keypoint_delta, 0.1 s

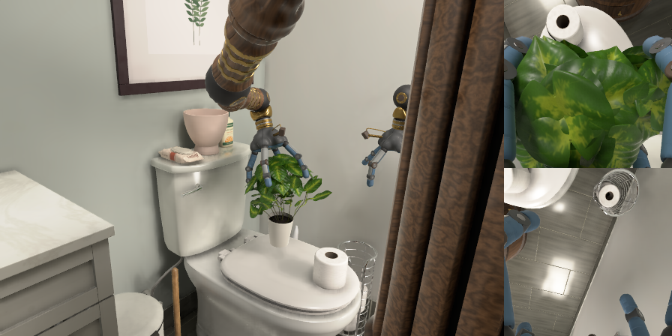R 496 418 1194, -2 100 1, 92 2 39, 159, tips 0 -92 179, 145 0 158, 0 87 179, -145 0 158. L 98 421 1177, 25 90 -35, -36 -24 -90, 183, tips 0 101 180, 99 1 182, -1 -101 180, -100 1 180. Camera 1167, 1 31 95, 100 -2 0

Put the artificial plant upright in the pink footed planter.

R500500500514500505485499493t500507500i500500500m500489500r500500500 L507482506464500516507496461t498490502i493497502m496520505r518497504
